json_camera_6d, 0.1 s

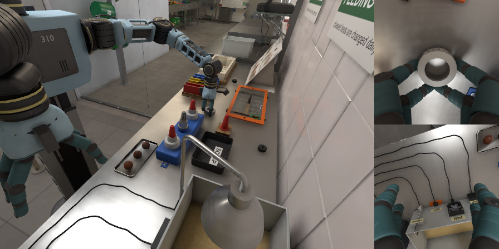R -220 87 320, -5 80 60, 61 -45 65, 112, tips 19 -66 131, 19 66 131, -19 66 131, -19 -66 131. L 103 -73 943, -5 80 60, -18 58 -79, 48, tips 19 33 131, 19 -32 131, -19 -9 126, -19 4 123. Camera 515, 5 -80 -60
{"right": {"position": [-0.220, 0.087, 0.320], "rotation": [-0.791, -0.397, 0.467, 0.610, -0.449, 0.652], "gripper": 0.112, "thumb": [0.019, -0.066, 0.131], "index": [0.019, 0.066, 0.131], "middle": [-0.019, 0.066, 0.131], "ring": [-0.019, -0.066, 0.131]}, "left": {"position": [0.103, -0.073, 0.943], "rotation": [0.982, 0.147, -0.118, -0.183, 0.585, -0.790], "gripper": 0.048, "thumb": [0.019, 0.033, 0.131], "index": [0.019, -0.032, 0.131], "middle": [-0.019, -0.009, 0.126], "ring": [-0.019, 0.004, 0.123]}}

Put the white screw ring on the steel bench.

{"right": {"position": [-0.220, 0.087, 0.320], "rotation": [-0.790, -0.397, 0.467, 0.611, -0.450, 0.651], "gripper": 0.112, "thumb": [0.019, -0.066, 0.131], "index": [0.019, 0.066, 0.131], "middle": [-0.019, 0.066, 0.131], "ring": [-0.019, -0.066, 0.131]}, "left": {"position": [0.103, -0.072, 0.943], "rotation": [0.982, 0.148, -0.118, -0.183, 0.585, -0.790], "gripper": 0.035, "thumb": [0.019, 0.034, 0.131], "index": [0.019, -0.033, 0.131], "middle": [-0.019, -0.010, 0.126], "ring": [-0.019, 0.005, 0.123]}}
